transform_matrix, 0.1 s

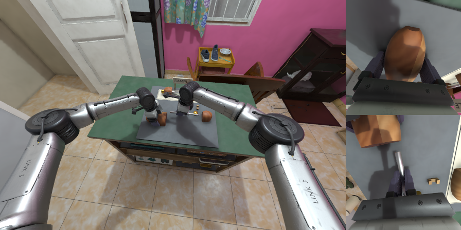R 616 15 60, 0 21 -98, 100 0 0, 11. L 583 140 31, 0 -24 -97, 100 0 0, 83. Camera 231 9 598, 56 7 -83, 12 -99 0
right matrix: -0.002 1.000 -0.002 0.616 0.978 0.002 0.210 0.015 0.210 -0.002 -0.978 0.060; gripper: 0.011
left matrix: 0.004 1.000 -0.002 0.583 0.970 -0.004 -0.243 0.140 -0.243 -0.001 -0.970 0.031; gripper: 0.083

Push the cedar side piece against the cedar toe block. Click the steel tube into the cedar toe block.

right matrix: -0.002 1.000 -0.002 0.610 0.978 0.002 0.209 0.016 0.209 -0.002 -0.978 0.057; gripper: 0.000
left matrix: 0.005 1.000 -0.001 0.583 0.971 -0.005 -0.240 0.140 -0.240 0.000 -0.971 0.027; gripper: 0.043
